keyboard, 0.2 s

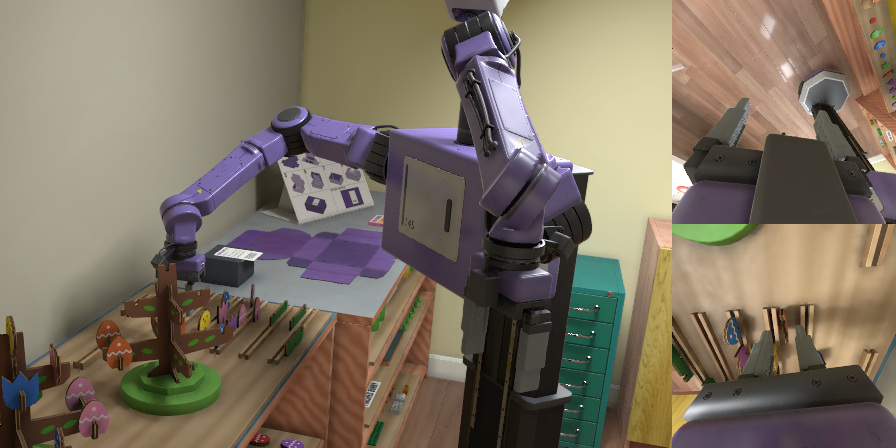R -297 686 1678, 0 100 0, -99 0 15, 32. L 218 411 898, 0 100 0, -44 0 90, 94. Base. Camera 1560, 2 27 96, 100 -6 0

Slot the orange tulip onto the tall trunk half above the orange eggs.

R> a1 f12 s1
